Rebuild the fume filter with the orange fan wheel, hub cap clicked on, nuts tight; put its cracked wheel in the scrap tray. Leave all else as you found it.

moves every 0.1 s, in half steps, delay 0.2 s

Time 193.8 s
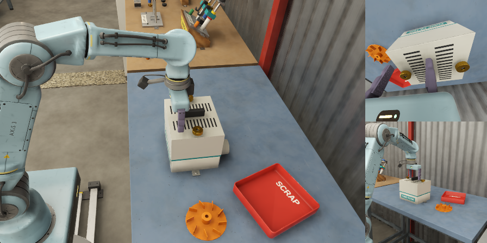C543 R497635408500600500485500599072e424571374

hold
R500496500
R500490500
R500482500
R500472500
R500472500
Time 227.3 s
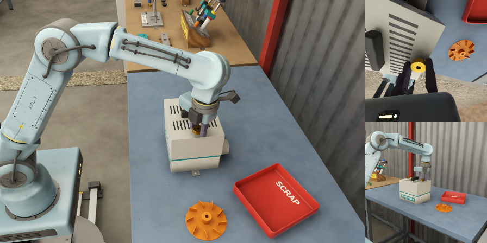C543 R514639391500600501567501426029e434578398

R503498499498480499500
R504494505500436500500
R505492510500404500500
R504490512500392500500
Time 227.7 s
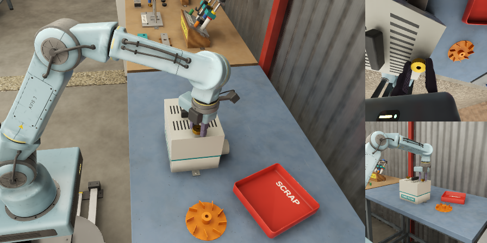C543 R514639391500600501575501434029e434578397

R501490513500390500500
R499490513501390498500
R497490512501394498500
R493490510501394498500
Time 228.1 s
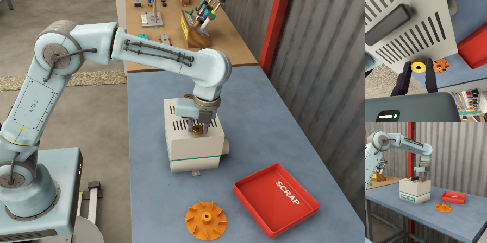C543 R515639394499600500600501510029e434578393

R492490509501392498500
R490490508501392498500
R490490505503392499500
R489490502503394499500
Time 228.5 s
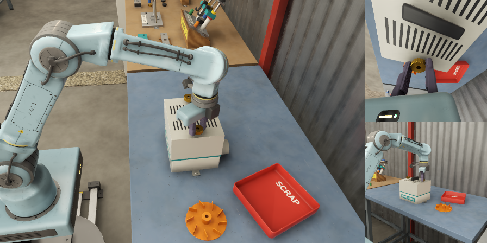C543 R513639396500600500561500579029e433576389

R488490500501394498500
R488492500501392498500
R491492496501394498500
R492492495501394498500
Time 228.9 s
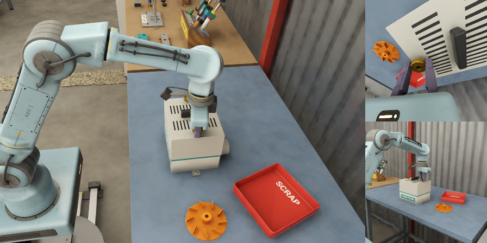C543 R511639397499600500485500599029e431575385

R493492493503398499500
R494492491503398499500
R497492491503398499500
R499492490503396499500
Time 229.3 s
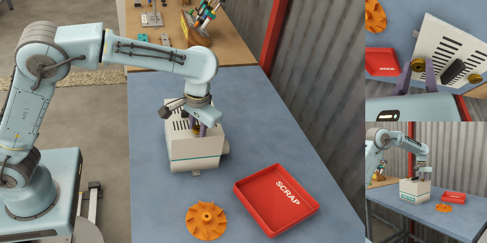C543 R508639395499600499414500551029e430574381

R499492490503396499500
R504492491503400499500
R504492491503402499500
R505496492502400501500
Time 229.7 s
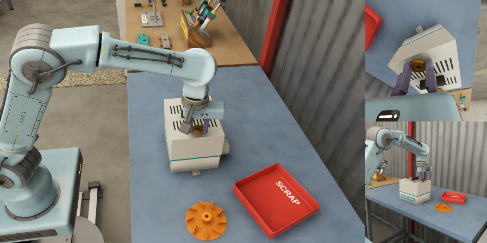C543 R508639392500600499401500485029e429574377

R508500491502398501500
R506502494502424501500
R503502499500468500500
R500502500500492500500
